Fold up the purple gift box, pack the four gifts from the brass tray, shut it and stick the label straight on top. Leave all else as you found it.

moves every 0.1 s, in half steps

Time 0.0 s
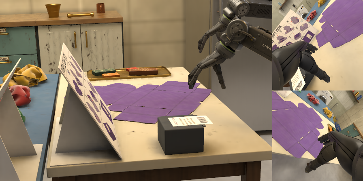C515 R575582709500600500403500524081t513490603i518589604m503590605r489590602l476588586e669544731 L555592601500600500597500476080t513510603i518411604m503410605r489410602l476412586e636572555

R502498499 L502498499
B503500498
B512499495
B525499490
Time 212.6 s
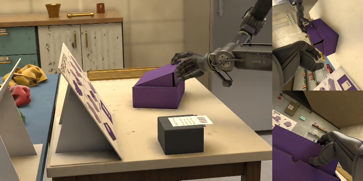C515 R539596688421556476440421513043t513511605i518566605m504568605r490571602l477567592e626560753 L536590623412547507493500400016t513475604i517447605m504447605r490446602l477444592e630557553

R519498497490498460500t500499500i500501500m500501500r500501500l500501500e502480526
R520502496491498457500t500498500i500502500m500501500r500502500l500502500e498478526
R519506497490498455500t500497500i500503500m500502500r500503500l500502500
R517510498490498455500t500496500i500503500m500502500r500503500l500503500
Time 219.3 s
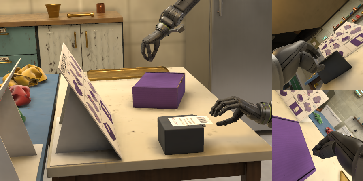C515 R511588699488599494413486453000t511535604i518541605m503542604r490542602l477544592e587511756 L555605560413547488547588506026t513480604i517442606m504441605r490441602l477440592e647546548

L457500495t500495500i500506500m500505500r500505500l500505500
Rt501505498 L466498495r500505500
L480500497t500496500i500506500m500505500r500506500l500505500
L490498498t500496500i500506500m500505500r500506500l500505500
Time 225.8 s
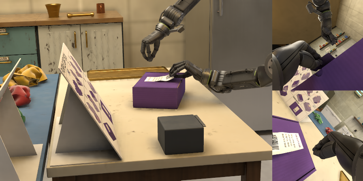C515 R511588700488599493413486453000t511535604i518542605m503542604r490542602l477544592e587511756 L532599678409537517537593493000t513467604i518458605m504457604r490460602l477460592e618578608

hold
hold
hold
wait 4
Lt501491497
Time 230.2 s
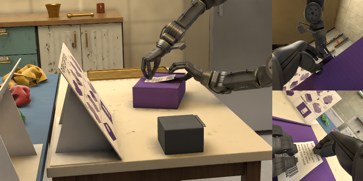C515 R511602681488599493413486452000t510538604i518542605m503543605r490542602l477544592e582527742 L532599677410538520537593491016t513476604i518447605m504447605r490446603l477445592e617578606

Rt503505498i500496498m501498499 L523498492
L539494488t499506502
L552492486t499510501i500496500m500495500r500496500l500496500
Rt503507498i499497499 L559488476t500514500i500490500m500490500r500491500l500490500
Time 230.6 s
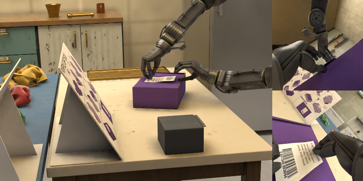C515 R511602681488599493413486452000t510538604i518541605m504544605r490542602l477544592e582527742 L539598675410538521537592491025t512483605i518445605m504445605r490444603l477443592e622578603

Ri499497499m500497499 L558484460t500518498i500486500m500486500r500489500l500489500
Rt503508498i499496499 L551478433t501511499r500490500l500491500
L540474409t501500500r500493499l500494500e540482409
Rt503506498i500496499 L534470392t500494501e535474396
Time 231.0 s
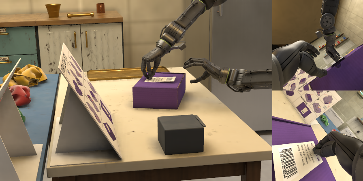C515 R511602681488599493413486452000t510538604i518542605m503544606r490542602l477544592e582527742 L547595666410538520537592491050t512496604i518433605m504433605r490433602l477432592e631577593

Rm500498499 L531468387e531466391
Rt503505499 L530468385t500496500
Rt503504499i499497499 L526470391
Rt503503499i499498499 L518478423
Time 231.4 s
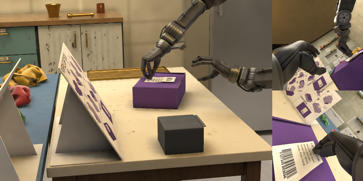C515 R511602681488599493413486452000t510538604i518542605m503544606r490542602l477544592e582527742 L553589645410538521537592491044t513489605i518432605m504432605r490432602l477431592e636570574

hold
Rt503504499
Rt503506498i500497499
Rm500497499 L500500500
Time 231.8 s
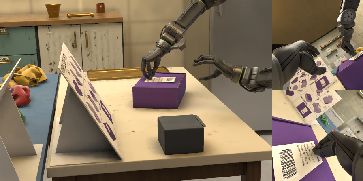C515 R511602681488599493413486452000t510538604i518541605m503544606r490542602l477544592e582527742 L554588642410538521537593491044t513489605i518432605m504432605r490432602l477431592e637568570

hold
hold
Rt503505499i499498499m501498499
L498502501
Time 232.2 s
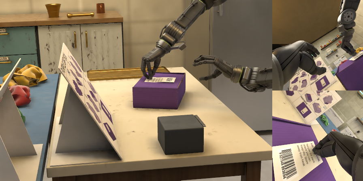C515 R511602681488599493413486452000t510538604i518541605m503544606r490542602l477544592e582527742 L554588642410538520537593491044t513489605i518432605m504432605r490432602l477431592e637568570

hold
L497502499
hold
hold
L500500500
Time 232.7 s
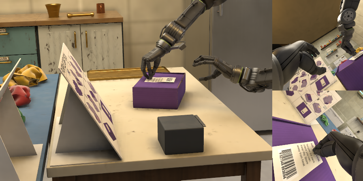C515 R511602681488599493413486452000t510538604i517541605m504544606r490542602l477544592e582527742 L553589642410538520537593491044t513489605i518432605m504432605r490432602l477431592e637568570

hold
R500502500
R500486500
R510474502
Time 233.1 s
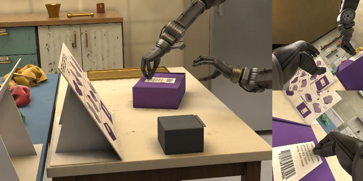C515 R511601681488599493413486452000t510537604i517541605m504544606r490542602l477544592e582526742 L553589642410538520537593491044t513489605i518432605m504432605r490432602l477431592e637568570

R527462499t503505498e508480528
R544466497e516488535
R552482495e518500529
R543504496t503507498i500497499m500497499e516514517
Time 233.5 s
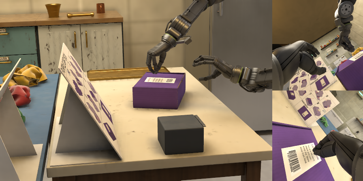C515 R517596680488599493413486452000t510537604i517540605m504544606r490542602l477544592e584524748 L553589642410538520537593491044t513489605i518432605m504432605r490432602l477431592e637568570

R527522495t503508498e512520505
R512534498t503505499i500499500m500498499e506524495
R504534500t503501500i500501500m500499499e504522491
R503528501t502501499e503518492
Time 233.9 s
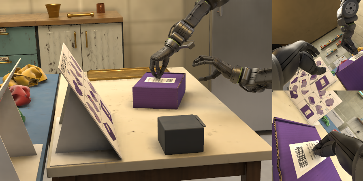C515 R519602680488599493413486452000t511537604i518542606m503544606r490542602l477544592e586528748 L553589642410538520537593491044t513489605i518432605m504432605r490432602l477431592e637568570

R502516499e501512493
R503502501501500502500t502505498i500497499m500498499e499502498
R502486499t503510496i500494498m500496498
R510472497t503511496i499493497
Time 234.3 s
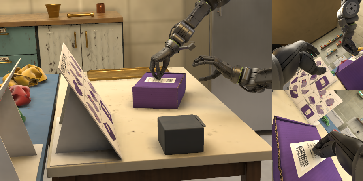C515 R520601680487599493413486452000t511539603i519542605m503544605r490542602l477544592e586529748 L553589642410538520537593491044t513489605i518432605m504432605r490432602l477431592e637568570

R527460495t503511496i498493497
R544466493m501496498
R553482490
R545504490
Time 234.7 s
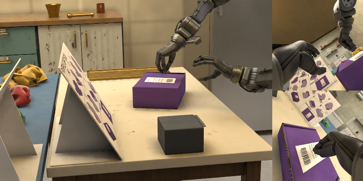C515 R526596679487599494413486452000t510540603i517542605m503544605r490542602l477544592e588527751 L553589642410538520537593491044t513489605i518432605m504432605r490432602l477431592e637568570

R529524494
R512534498
R504534500t503506498i500495498m500496498
R502528499t502501500i501498500m500498500
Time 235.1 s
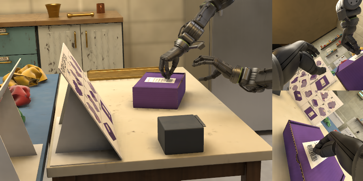C515 R528601678487599494413486452000t510540603i517542605m503544606r490542602l477544592e590531751 L553589642410538520537593491044t513489605i518432605m504432605r490432602l477431592e637568570

R502516499
Rt502502499
Rt502505498i499496499m500498499
Rt502508497i499495498m500497499
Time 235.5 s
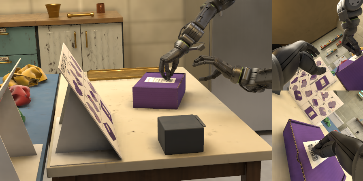C515 R528602678487599494413485452000t510539603i519542605m503544605r490542602l477544592e590532751 L553589642410538520537593491044t513489605i518432605m504432605r490432602l477431592e637568570

Rt502506498
Ri499497499
Rt503505499
R503504501
R503484501
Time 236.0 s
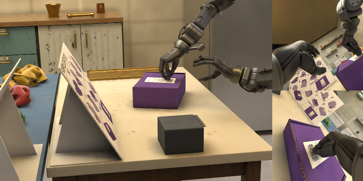C515 R528602678487599494413485452000t510539604i518541605m503544605r490542602l477544592e590532751 L553589642410538520537593491044t513489605i518432605m504432605r490432602l477431592e637568570

R505460506t503504499i499497499e497468515
R515444533t503498500i500503501m500502500r500505500l499505501e510454540
R530440566t502487501i500512501m500507499r500510500l499512501e532446565
R543446590t502481501i501517500m499518501r500518500l500518500e551446580
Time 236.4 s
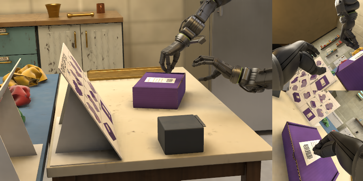C515 R530595683487599494413486452000t511536604i518545606m503546606r490546602l476549593e592526757 L553589642410538521537593491044t513489605i518432605m504432605r490432602l477431592e637568570

R547446602t502481501i500516500m501513500r500514500
R548448604i499511499m501510500r500510500
R548450604m501503499l500503499
R548450604
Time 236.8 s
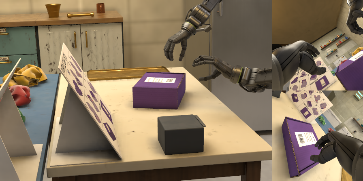C515 R538586700487599494413485452030t513518605i517560605m504561606r489561602l477562592e604517771 L553589642410538521537593491044t513489605i518432605m504432605r490432602l477431592e637568570

R545452598l500501500
R534466568
R519482535
hold
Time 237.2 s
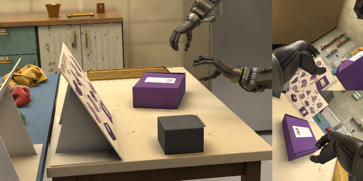C515 R544580713487599493413485452031t513517605i517561605m503561605r489561602l477563592e616510778 L553589642410538520537593491044t513489605i518432605m504432605r490432602l477431592e637568570

hold
hold
R502498499
hold
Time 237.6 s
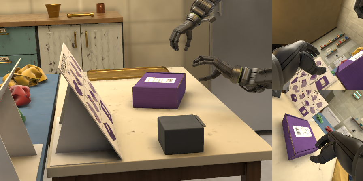C515 R544580713487599493413486452031t513517605i517561605m503561605r489561602l477563592e616510778 L553589642410538520537593491044t513489605i518432605m504432605r490432602l477431592e637568570

hold
R501498497
hold
hold
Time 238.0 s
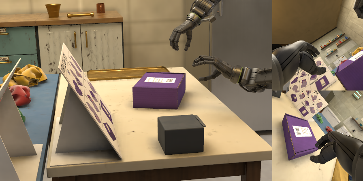C515 R544580713487599493413486452031t513517605i517561605m503561605r489561602l477563592e616510778 L553589642410538520537593491044t513489605i518432605m504432605r490432602l477431592e637568570

R502498499
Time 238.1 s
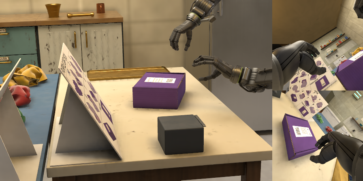C515 R544580713487599493413486452031t513517605i517561605m503561605r489561602l477563592e616510778 L553589642410538520537593491044t513489605i518432605m504432605r490432602l477431592e637568570

hold
hold
hold
hold
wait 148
done
